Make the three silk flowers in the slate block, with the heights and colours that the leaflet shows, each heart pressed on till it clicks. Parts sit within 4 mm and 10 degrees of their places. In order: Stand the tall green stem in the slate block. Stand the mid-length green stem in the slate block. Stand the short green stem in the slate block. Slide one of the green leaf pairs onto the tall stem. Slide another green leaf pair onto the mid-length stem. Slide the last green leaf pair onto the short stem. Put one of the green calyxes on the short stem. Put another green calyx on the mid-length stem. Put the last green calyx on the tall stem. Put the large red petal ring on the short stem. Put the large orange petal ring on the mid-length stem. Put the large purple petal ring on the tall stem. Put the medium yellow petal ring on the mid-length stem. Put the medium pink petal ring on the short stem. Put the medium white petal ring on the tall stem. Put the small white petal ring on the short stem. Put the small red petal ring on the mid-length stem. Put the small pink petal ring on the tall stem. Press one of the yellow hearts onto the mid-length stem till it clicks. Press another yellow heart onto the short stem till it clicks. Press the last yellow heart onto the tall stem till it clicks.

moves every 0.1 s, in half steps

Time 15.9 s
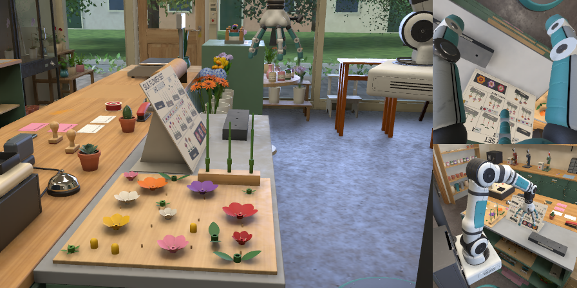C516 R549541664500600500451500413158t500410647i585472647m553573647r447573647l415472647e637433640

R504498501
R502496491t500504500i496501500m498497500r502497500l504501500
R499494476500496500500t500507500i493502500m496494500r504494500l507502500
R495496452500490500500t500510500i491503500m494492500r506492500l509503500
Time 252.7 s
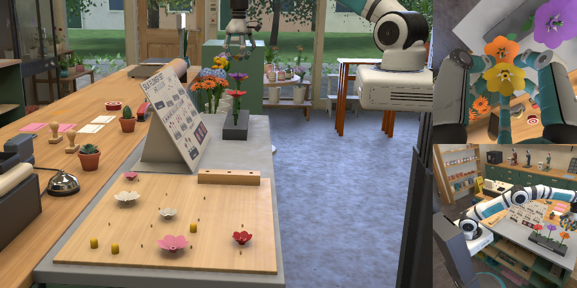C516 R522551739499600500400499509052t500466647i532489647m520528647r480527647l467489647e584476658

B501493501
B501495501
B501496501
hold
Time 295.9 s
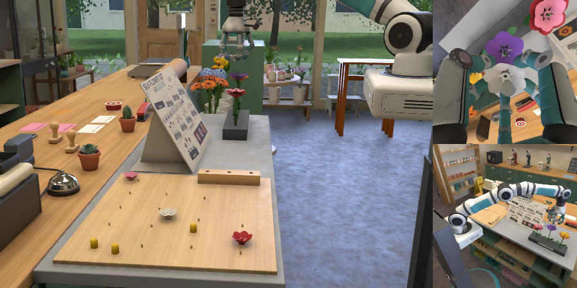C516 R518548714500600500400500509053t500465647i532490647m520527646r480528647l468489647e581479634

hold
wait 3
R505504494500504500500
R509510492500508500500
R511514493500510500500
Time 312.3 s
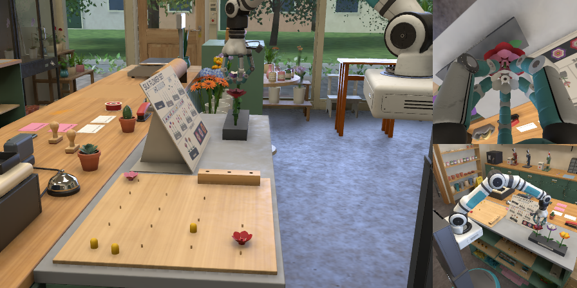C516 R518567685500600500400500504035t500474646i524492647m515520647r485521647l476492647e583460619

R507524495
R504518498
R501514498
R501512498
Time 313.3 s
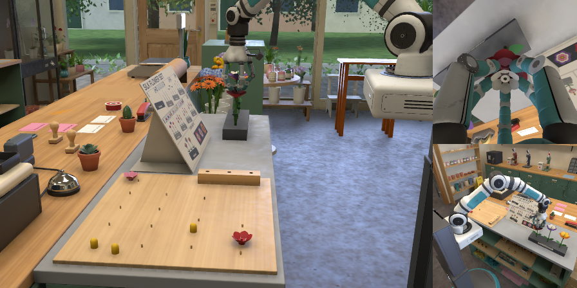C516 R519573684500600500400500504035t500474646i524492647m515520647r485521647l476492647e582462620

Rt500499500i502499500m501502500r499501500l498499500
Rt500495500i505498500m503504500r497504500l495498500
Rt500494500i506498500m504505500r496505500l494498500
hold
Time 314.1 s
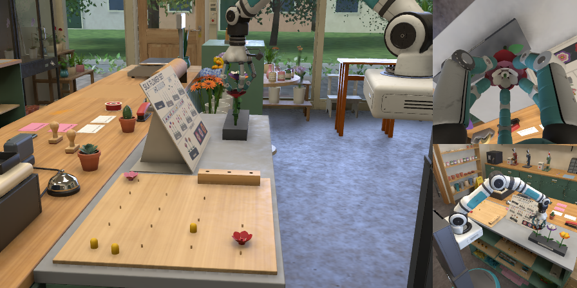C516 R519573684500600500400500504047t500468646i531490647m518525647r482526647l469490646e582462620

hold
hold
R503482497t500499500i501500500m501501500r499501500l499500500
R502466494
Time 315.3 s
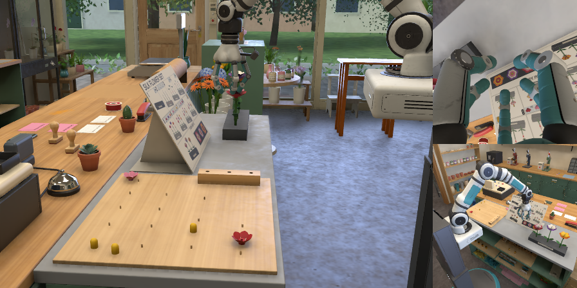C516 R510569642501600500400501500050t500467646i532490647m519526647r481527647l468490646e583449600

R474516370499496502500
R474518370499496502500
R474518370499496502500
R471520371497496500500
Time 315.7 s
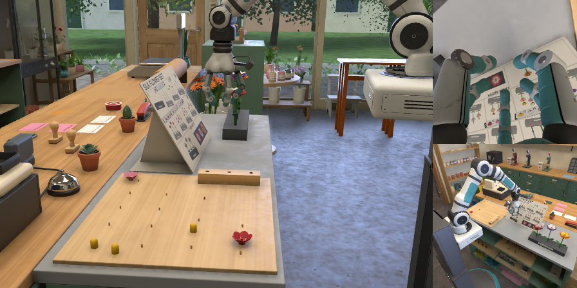C516 R504573614500600501400500498050t500467646i532490647m519526647r481527647l468490646e581447589

R471520371498494499500
R471522374
R470522375499496502500
R469522374499494502500
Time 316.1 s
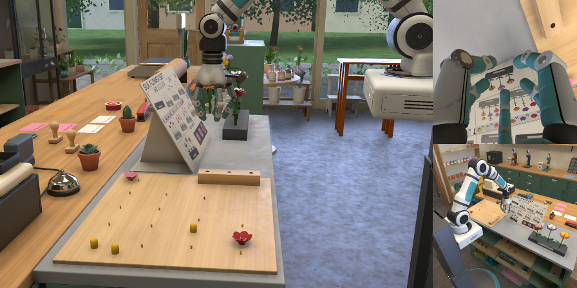C516 R497578586500600501400500494050t500467646i532490647m519526647r481527647l468490646e575449578

R469522374
R467524375497496500500
R466526377497496500500
R463526377499496502500
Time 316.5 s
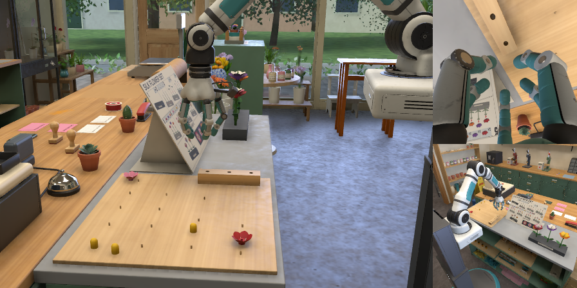C516 R489584558501600501400501491050t500467646i532490647m519526647r481527647l468490646e568455567

R463526377499496502500
R460526378499496502500
R456528379499496502500
R451530383
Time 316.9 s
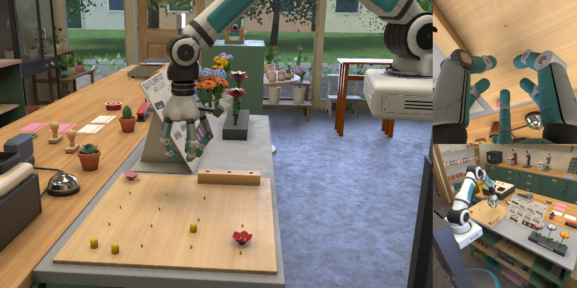C516 R479590531501600501401501488050t500467646i532490647m519526647r481527647l468490646e560466554

R446530395497498500500
R443528412
R449522443499498502500
R463514473
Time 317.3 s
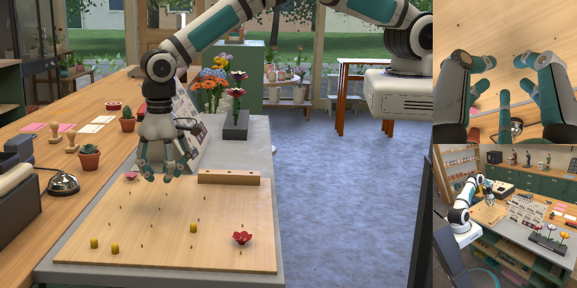C516 R467596514501600501401501487050t500467646i532490647m519526647r481527647l468490646e553484544

R479504494
hold
hold
hold
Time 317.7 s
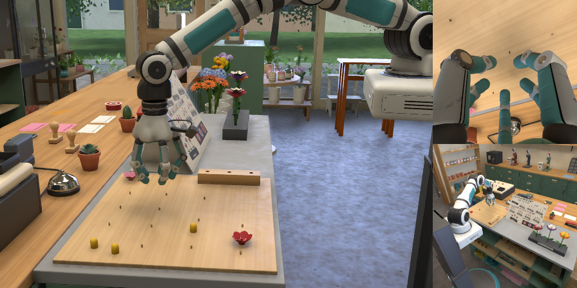C516 R466597514500600500401500487050t500467646i532490647m519526647r481527647l468490646e552487544

hold
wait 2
R503496505
hold
hold
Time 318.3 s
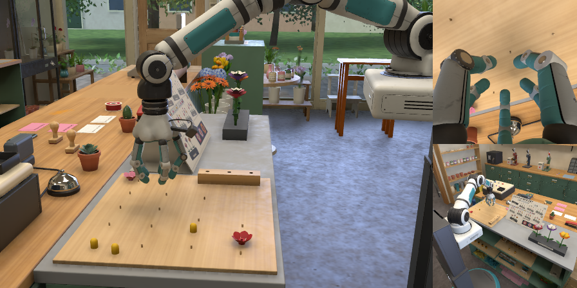C516 R466597514500600500401500487050t500467646i532490647m519526647r481527647l468490646e552487544

hold
B500498503
B502492513
R503498503 B504484526
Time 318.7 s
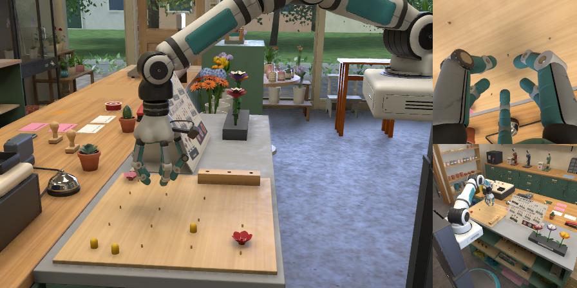C516 R467597511500600500401500484050t500467646i532490647m519526647r481527647l468490646e552487544

B506477539
B507470551
B509464561
B511460568
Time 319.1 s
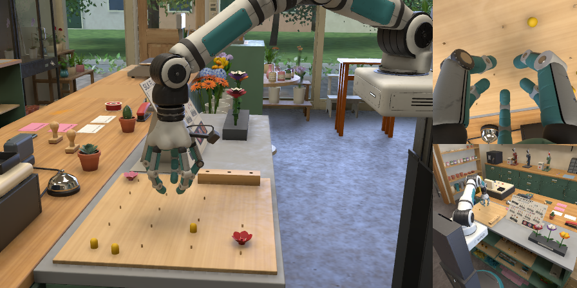C516 R478597498500600500405500469050t500467646i532490647m519526647r481527647l468490646e556487543

B512458573
B513457575
B512458574
B511460570
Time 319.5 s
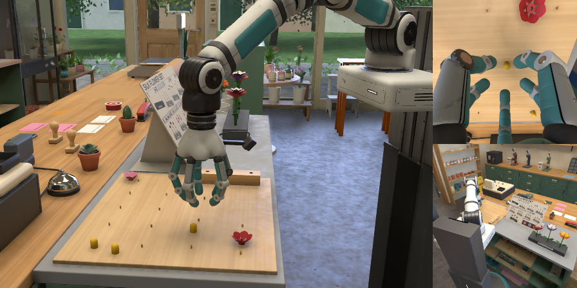C516 R495597482500600500414500448050t500467646i532490647m519526647r481527647l468490646e561487543

B510463563
B509468555
B507475544
B504482531
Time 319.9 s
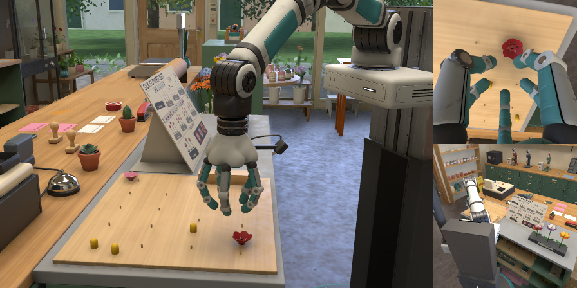C516 R508597474500600500422500437050t500467646i532490647m519526647r481527647l468490646e566487544

B502490518
hold
hold
hold
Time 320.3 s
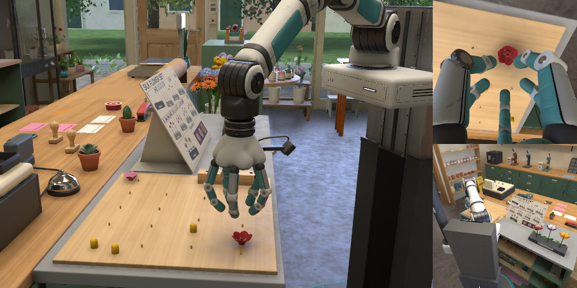C516 R512597471500600500425500434050t500467646i532490647m519526647r481527647l468490646e567487544

hold
hold
R504506501
R508518499
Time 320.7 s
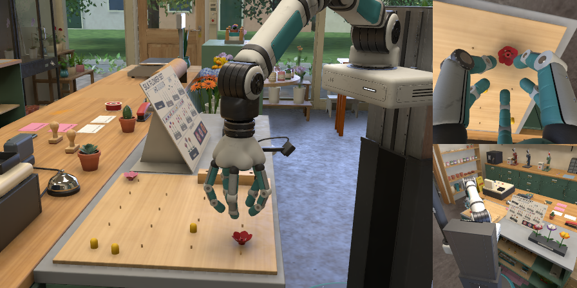C516 R512598471500600500424500434050t500467646i532490647m519526647r481527647l468490646e567488544

R511530499
R511534499
R508538499
R506540499
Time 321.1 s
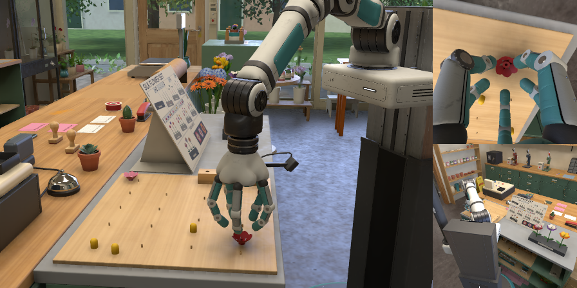C516 R513606471500600500424500434050t500467646i532490647m519526647r481527647l468490646e566492542

R503540503
R502534501
R500526503
R502518504
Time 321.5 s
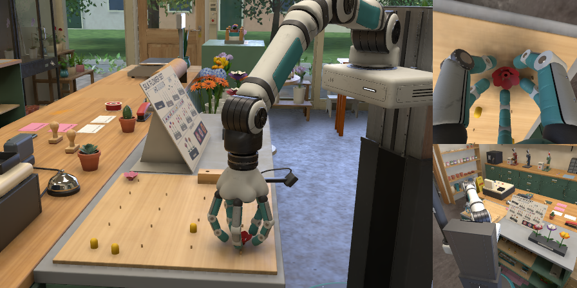C516 R513614471500600500424500434050t500467646i532490647m519526647r481527647l468490646e566497541

R502508504
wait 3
R502498501
R504498501
hold
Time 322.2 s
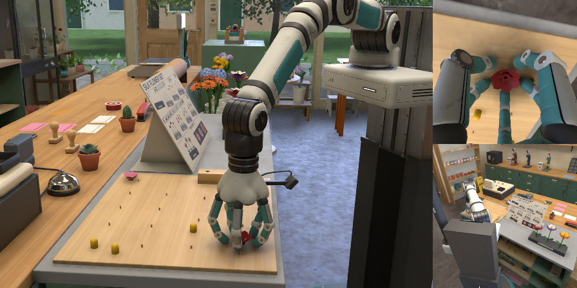C516 R514614470500600500424500434050t500467646i532490647m519526647r480527647l468490646e566498541

hold
hold
R500498503t500503500i497501500m498497500r502497500l503501500
Rt500505500i495501500m497496500r503496500l505501500
R502498501m497496500r503496500
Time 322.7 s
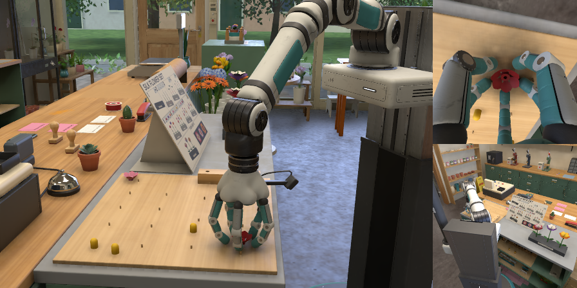C516 R514614470500600500424500434044t500471646i529491647m517524647r482525647l471491647e566498541

Rt500505500i495501500m497496500r503496500l505501500
Rt500501499i498501499m498498499r502497499l502501499
Rt500504498i494502497m496495497r505494497l506502497
Rt500504498i494502497m496495497r505494497l506502497
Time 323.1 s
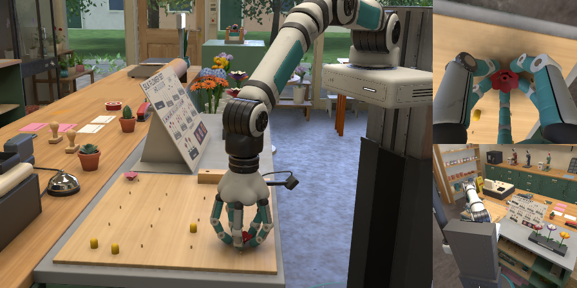C516 R514615470500600500424500434034t500475645i524492645m514519645r485520645l476492645e566498541

R500498503t500504499
Ri497501500l503501500
Rt500498502i503499503m502503503r498503502l497499503
Rt500499501i501500501m500501501r500500501l499500501
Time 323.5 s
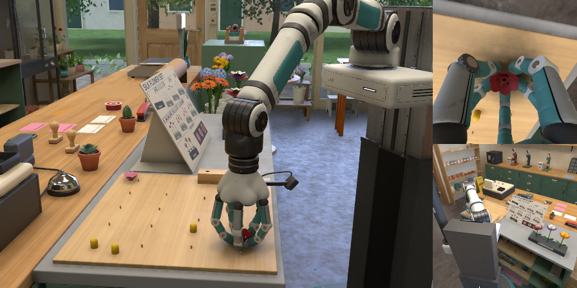C516 R514615470500600500424500434030t500476646i522493646m513518645r487519645l478493645e566499541

Rt500498502i503499502m502503502r498503502l497499502
R500494503
R500492503m502502501
R502486501t500499500
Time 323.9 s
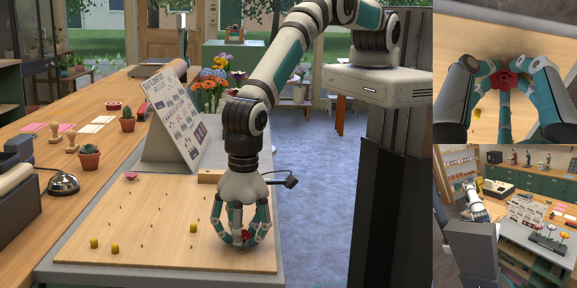C516 R514614470500600500424500434034t500475647i524492647m514520646r485520646l476492647e566498541

R502478501
R500470503
R502466504
R502468504
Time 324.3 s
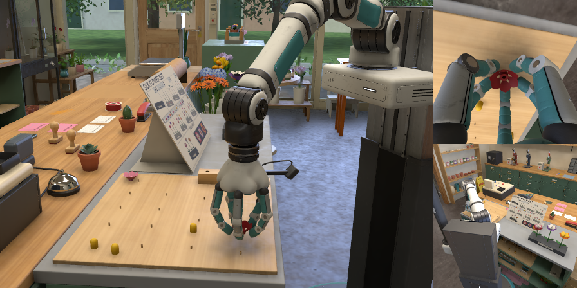C516 R514608470500600500424500434035t500474647i524492647m515520646r485520646l476492647e566495541

R502472501
R502482501
R500490503
hold
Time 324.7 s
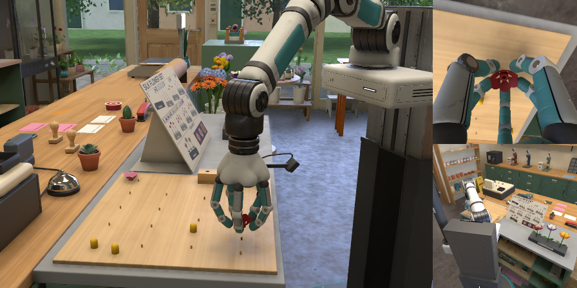C516 R514605470500600500424500434035t500474647i524492647m515520646r485520646l476492647e567492542

hold
hold
R504488521499502502500
R503478544
R502466577498504499500
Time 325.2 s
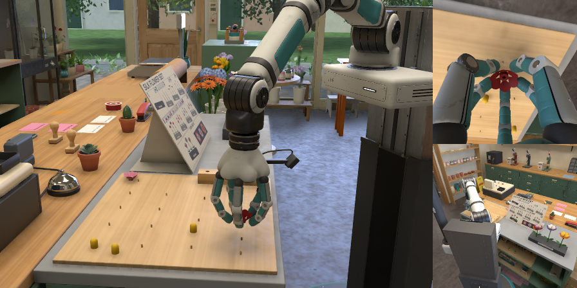C516 R514603474499600500424499435035t500474647i524492647m515520646r485521646l476492647e567487544

R504464603
R504462622500506500500
R505462627502508501500
R506462629501508498500
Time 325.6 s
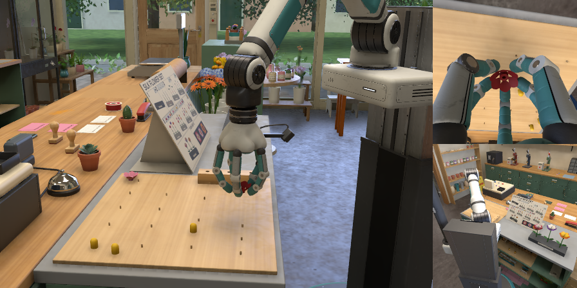C516 R514596499499600499421499439035t500474647i524492647m515520646r485521646l476492647e568467557

R506464629501508498500
R503466629501510498500
R503466629503510500500
R505466630503510500500
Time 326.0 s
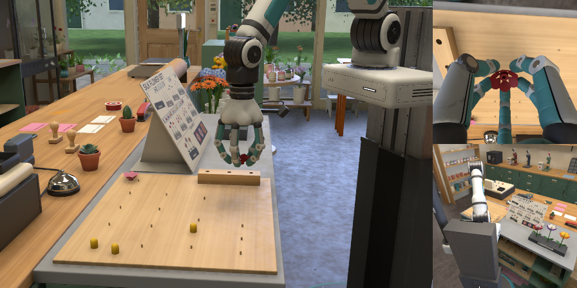C516 R515588526500600499417500444035t500474647i524492647m515520646r485521646l476492647e571453572

R505466630500512500500
R504466632500512500500
R504468632503512500500
R505468630503512500500
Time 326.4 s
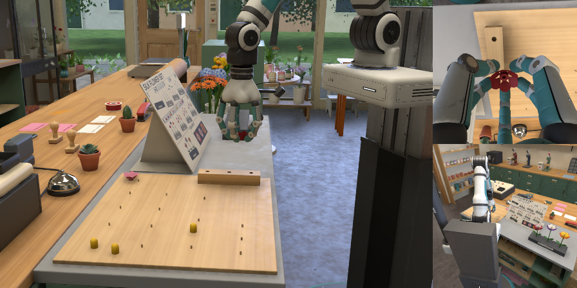C516 R516581554500600499412499452035t500474647i524492647m515520646r485521646l476492647e576443588

R505470630501512498500
R504470632501514498500
R502470631503514500500
R502470631503514500500
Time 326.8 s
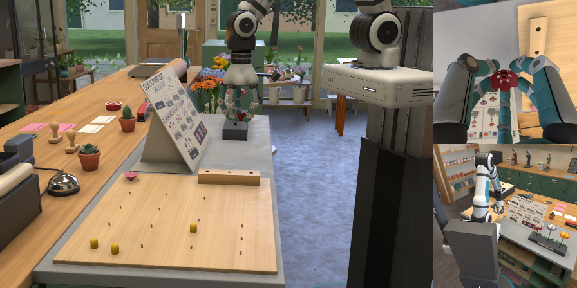C516 R517575582500600499408500461035t500474647i524492647m515520646r485521646l476492647e583437601

R504470632503514500500
R504470632502514501500
R504472632501514498500
R502472633501512498500
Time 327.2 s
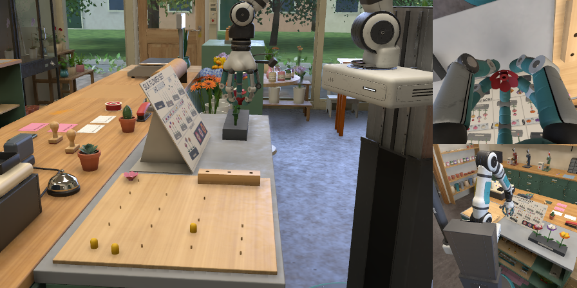C516 R518569610500600499404500471035t500474647i524492647m515520646r485521646l476492647e589434610

R501472632503512500500
R502472631503514500500
R504474632503514500500
R502474633503514500500
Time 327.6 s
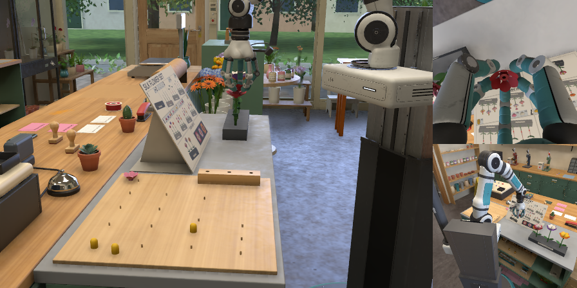C516 R519564638500600499402500480035t500474647i524492647m515520646r485521646l476492647e592433618

R502476633503514500500
R501476635503512500500
R502476633501512498500
R502478633501512498500
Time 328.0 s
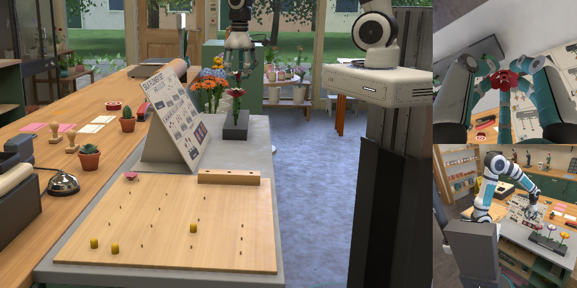C516 R520559667500600499401500490035t500474647i524492647m515520646r485521646l476492647e590435626

R502480633503512500500
R502480633503510500500
R502480633502510501500
R504484632502510501500
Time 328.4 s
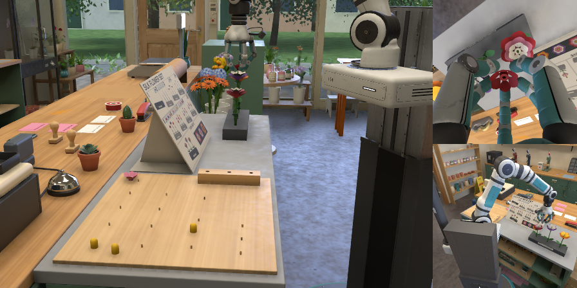C516 R520555696500600499400500498035t500474647i524492647m515520646r485521646l476492647e586440638

R505488630501508498500
R505490630501508498500
R505494630503508500500
R505504620502506501500
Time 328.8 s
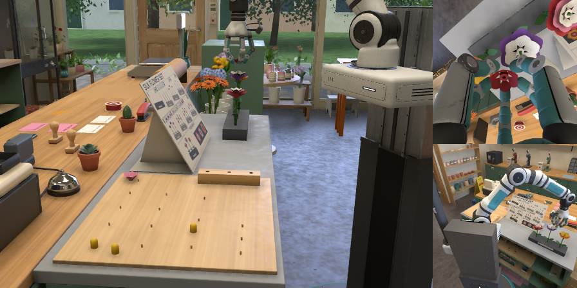C516 R521553725500600499400501504035t500474647i524492647m515520646r485521646l476492647e581450653

R505514605502504501500
R503522569503504500500
R502524535
R500514510
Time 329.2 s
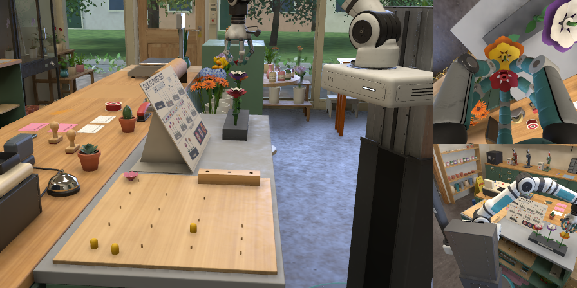C516 R522557741501600499400501507035t500474647i524492647m515520646r485521646l476492647e578460664

hold
R501498498
hold
hold
hold
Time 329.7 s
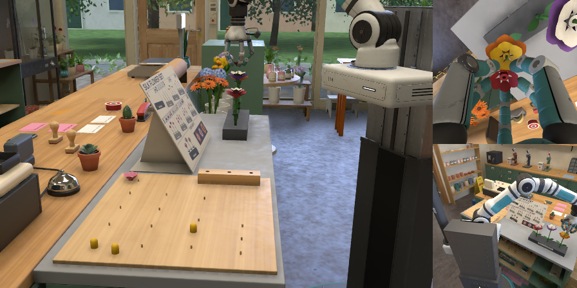C516 R522558742500600500400501507035t500474647i524492647m515520646r485521646l476492647e578460664

R501498496
R501498493
R499498494
hold
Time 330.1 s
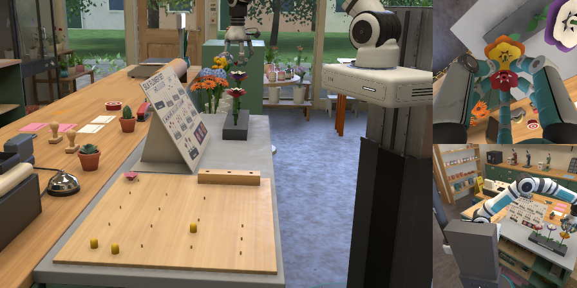C516 R521558741500600500400500507035t500474647i524492647m515520646r485521646l476492647e578460664

hold
hold
R505506494
R509512489
R510518488
